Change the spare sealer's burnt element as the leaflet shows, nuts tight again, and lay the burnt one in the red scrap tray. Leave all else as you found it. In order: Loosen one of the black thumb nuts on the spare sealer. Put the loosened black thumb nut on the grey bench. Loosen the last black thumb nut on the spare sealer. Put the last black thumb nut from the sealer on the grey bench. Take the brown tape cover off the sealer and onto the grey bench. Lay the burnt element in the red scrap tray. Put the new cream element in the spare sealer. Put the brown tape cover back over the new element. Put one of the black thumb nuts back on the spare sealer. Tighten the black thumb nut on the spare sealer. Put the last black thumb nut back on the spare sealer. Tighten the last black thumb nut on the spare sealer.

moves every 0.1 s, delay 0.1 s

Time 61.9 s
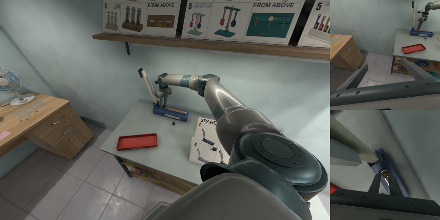C543 R501663432498600501585501552025e561574372 L357600270508563577600491497128e371601148 E464543

R500499499
R499499499500512500500
R500499499500534500500e495499501
R500499499499556500500
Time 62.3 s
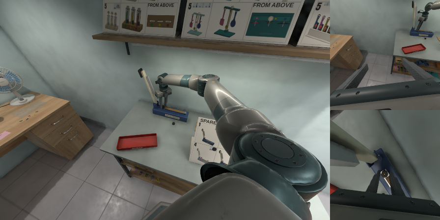C543 R501663432498600501588501547032e561574372 L357600270508563577600491497128e371601148 E464543

R501498499499569501500
R501498499499573501500e497500500
R501499499499574501500
R501499499498575501500
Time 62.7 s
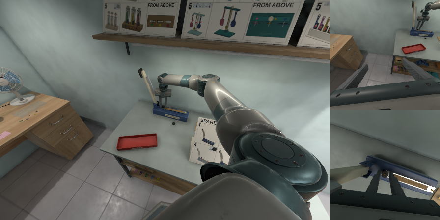C543 R501663432498600501597502476032e561574372 L357600270508563577600491497128e371601148 E464543

R500499499498575501500e496502499
R501499499498575501500
R501499499499575501500e496500501
R501499499499575501500
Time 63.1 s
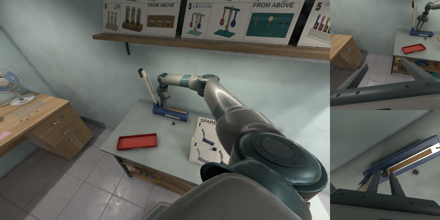C543 R501663432498600501547502412032e560574372 L357600270508563577600491497128e371601148 E464543

R501499499499575501500
R501499499498575501500e496501500
R501500499498575501500
R501499499498575501500
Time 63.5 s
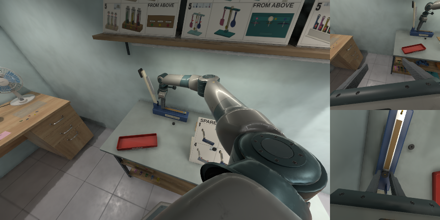C543 R501663432498600501466501406032e561574372 L357600270508563577600491497128e371601148 E464543

R501499500499575501500e496501500
R501499499499575501500
R501499499499575501500
R501499499498575501500e495502500
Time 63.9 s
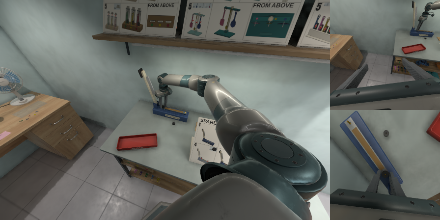C543 R501663432498600502408499462032e561575372 L357600270508563577600491497128e371601148 E464543

R501499499498575501500
R501499499498575501500
R500499499499575501500e498501499
R500499499499575501500
